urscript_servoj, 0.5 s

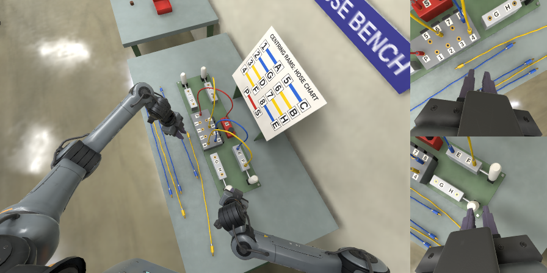R joints 28 31 -102 115 57 -87 54, 298 -88 181, 42 -8 -90, -19 -98 0, 20. L joints 32 30 -33 71 -84 -31 9, 484 215 183, -3 -32 -95, -100 5 1, 20. Torso joints 663. Base. Camera 213 16 970, 35 11 -93, 29 -96 0
servoj([0.4849, 0.5466, -1.7764, 2.0033, 0.9886, -1.5176, 0.9361]) # right
rq_move(202) # right
servoj([0.5653, 0.5221, -0.5788, 1.2364, -1.4575, -0.5493, 0.1575]) # left
rq_move(202) # left
set_torso([0.663])
set_base([0.000, 0.000, 0.0000])

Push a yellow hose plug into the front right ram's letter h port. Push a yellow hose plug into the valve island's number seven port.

servoj([0.0337, 0.5392, -1.3750, 2.0626, 0.8307, -1.4803, 0.5776]) # right
servoj([0.7981, 0.5012, -1.0368, 1.1628, -1.3525, -0.5735, 0.0770]) # left
set_base([0.000, 0.000, -0.0002])
